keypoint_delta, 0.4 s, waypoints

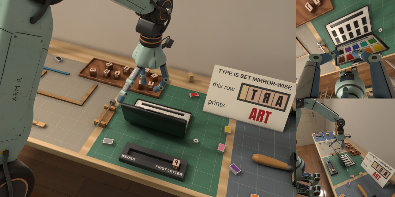R 34 531 686, 0 100 0, 34 -1 -94, 95, tips 0 -27 147, 23 14 146, -98 56 127. Base. Camera 694, 5 64 76, 100 -7 0

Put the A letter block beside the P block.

R459519589447499472549501530t500500499i500500500m500500499 B500500500
